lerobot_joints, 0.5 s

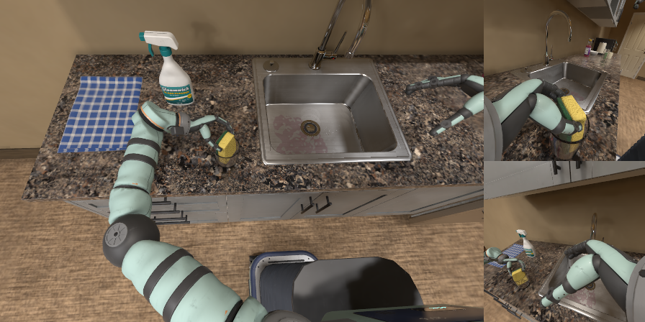R joints 67 59 -23 129 -130 85 -106, 410 -53 364, -4 79 -62, 100 3 -2, 81, tips 13 -10 103, 18 89 104, 3 90 105. L joints 48 65 -43 63 -68 92 127, 498 312 117, -45 -65 -62, -81 59 -3, 45, tips 13 -9 105, 18 -67 105, 3 -66 106. Torso joints 308. Camera 169 302 673, 42 -6 -90, -5 -100 4
{"right_j1.pos": 67.3, "right_j2.pos": 58.5, "right_j3.pos": -23.3, "right_j4.pos": 129.3, "right_j5.pos": -129.6, "right_j6.pos": 85.2, "right_j7.pos": -106.3, "right_grip.pos": 100, "right_thumb_x.pos": 12.6, "right_thumb_y.pos": -10.3, "right_thumb_z.pos": 103.3, "right_index_x.pos": 17.8, "right_index_y.pos": 89.0, "right_index_z.pos": 104.3, "right_middle_x.pos": 3.4, "right_middle_y.pos": 89.6, "right_middle_z.pos": 105.3, "left_j1.pos": 48.2, "left_j2.pos": 65.0, "left_j3.pos": -42.7, "left_j4.pos": 62.9, "left_j5.pos": -68.2, "left_j6.pos": 91.9, "left_j7.pos": 126.8, "left_grip.pos": 56, "left_thumb_x.pos": 13.3, "left_thumb_y.pos": -8.7, "left_thumb_z.pos": 105.0, "left_index_x.pos": 17.6, "left_index_y.pos": -67.2, "left_index_z.pos": 105.4, "left_middle_x.pos": 3.2, "left_middle_y.pos": -66.0, "left_middle_z.pos": 105.5, "t1.pos": 307.5}

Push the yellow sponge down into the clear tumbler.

{"right_j1.pos": 67.3, "right_j2.pos": 58.5, "right_j3.pos": -23.3, "right_j4.pos": 129.3, "right_j5.pos": -129.6, "right_j6.pos": 85.2, "right_j7.pos": -106.3, "right_grip.pos": 100, "right_thumb_x.pos": 12.6, "right_thumb_y.pos": -10.3, "right_thumb_z.pos": 103.3, "right_index_x.pos": 17.8, "right_index_y.pos": 89.0, "right_index_z.pos": 104.3, "right_middle_x.pos": 3.4, "right_middle_y.pos": 89.6, "right_middle_z.pos": 105.3, "left_j1.pos": 48.2, "left_j2.pos": 64.5, "left_j3.pos": -42.8, "left_j4.pos": 62.4, "left_j5.pos": -68.3, "left_j6.pos": 91.8, "left_j7.pos": 126.4, "left_grip.pos": 38, "left_thumb_x.pos": 13.1, "left_thumb_y.pos": -13.5, "left_thumb_z.pos": 104.9, "left_index_x.pos": 17.5, "left_index_y.pos": -65.4, "left_index_z.pos": 105.3, "left_middle_x.pos": 3.2, "left_middle_y.pos": -64.0, "left_middle_z.pos": 105.5, "t1.pos": 307.5}
